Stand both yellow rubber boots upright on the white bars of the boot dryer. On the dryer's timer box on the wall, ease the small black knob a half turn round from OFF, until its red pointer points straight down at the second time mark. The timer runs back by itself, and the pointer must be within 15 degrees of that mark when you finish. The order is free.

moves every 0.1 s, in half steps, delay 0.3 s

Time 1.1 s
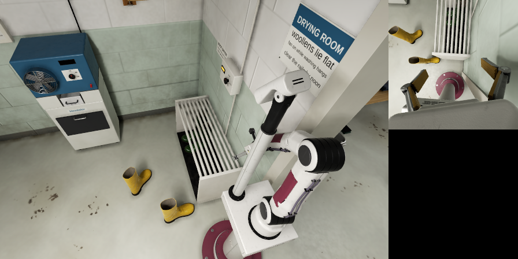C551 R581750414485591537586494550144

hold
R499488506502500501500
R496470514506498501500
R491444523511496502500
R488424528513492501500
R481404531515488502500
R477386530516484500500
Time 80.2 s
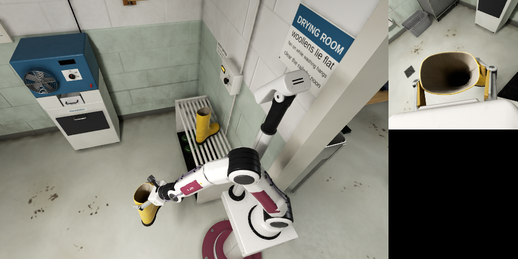C551 R442748349430569517529505596114

R505360465501478505500
R506366466501480505500
R509376470503482507500
R509388473503484507500
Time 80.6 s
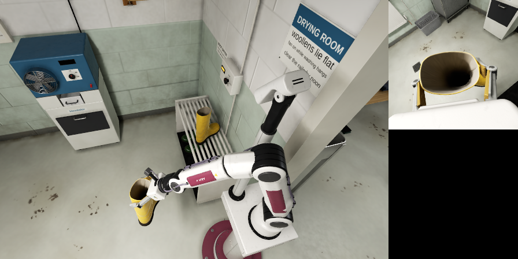C551 R442724343427568508516506598114

R510404476503486507500
R510420480501490505500
R506446487
hold
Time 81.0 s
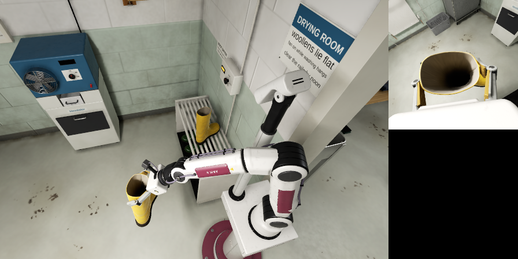C551 R444704338425566501506506600114

hold
hold
hold
R506474494503496502500
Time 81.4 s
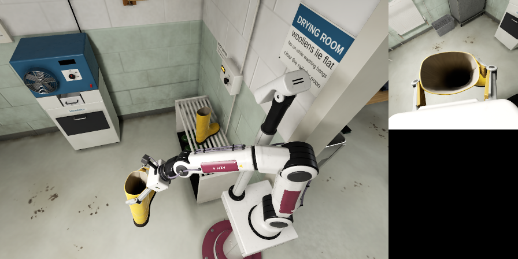C551 R445696336424565498502506600114

R510448487502492504500
R516420482502490504500
R519404476501488505500
R524390472501488505500
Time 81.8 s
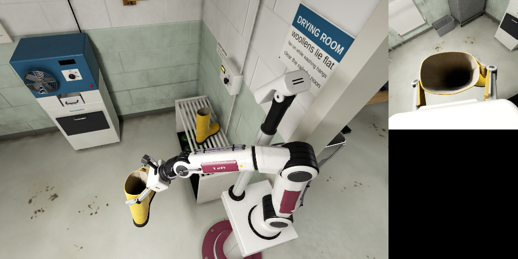C551 R445694335424565497501506600114

R530378469500486507500
R536372468500486507500
R541368467502486508500
R544368466502486508500
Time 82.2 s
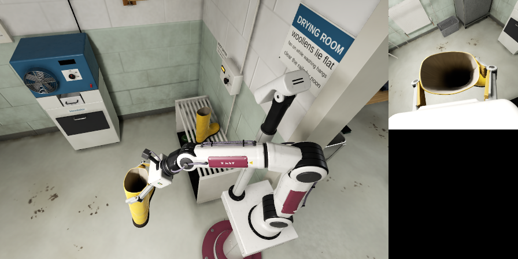C551 R448678331423564492494506600114

R548368466502488508500
R552370468499488509500
R554370469499490509500
R557372471501492510500
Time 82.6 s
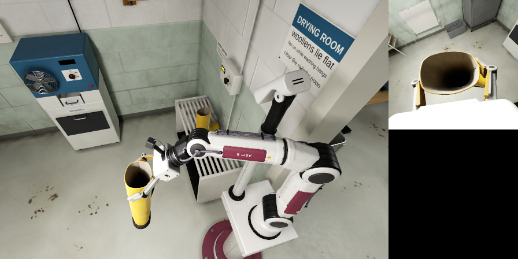C551 R455656325423561485486506599115

R560372471501494510500
R563374473501494510500
R564374475501494510500
R568374480500496512500
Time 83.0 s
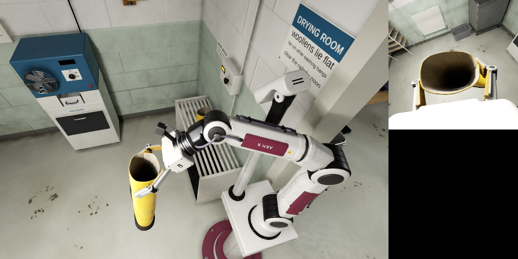C551 R465634320421558480480507598115

R569376486502498513500
R572378492501502514500
R574378501502504515500
R576380513501506517500
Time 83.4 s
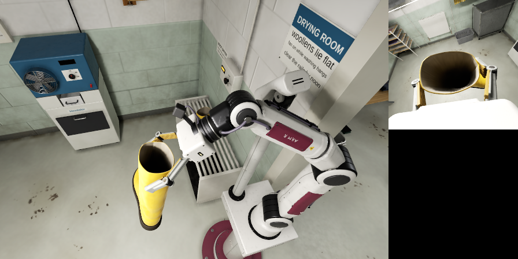C551 R476613316419555477477506597115

R576382525501510517500
R575388543500514519500
R572394560500520519500
R566408580501526517500
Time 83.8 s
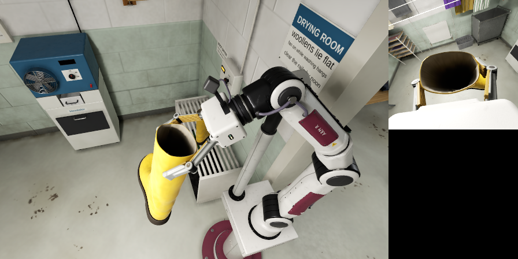C551 R489593316415548479479505598115

R558424593498530515500
R551438605499534513500
R548448611500534512500
R545458611501536510500
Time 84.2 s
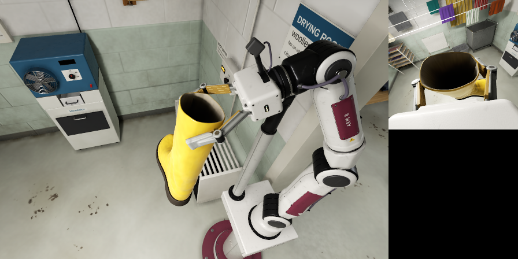C551 R501576327409540489490505599114

R545468611501536510500
R545474611502536508500
R548478613502534508500
R552482615501536505500
